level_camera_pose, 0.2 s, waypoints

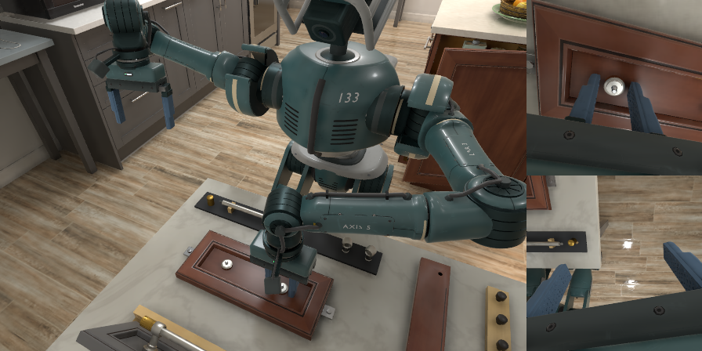R -268 389 650, -3 99 -13, -97 1 24, 110. L 24 602 370, 0 100 0, -89 0 45, 34. Base. Camera 627, -1 65 76, 100 2 0
R433597412497599487403501524110 L506650343500600500411500545034 B500500500

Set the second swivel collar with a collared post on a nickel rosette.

L506647343500600500411500545030
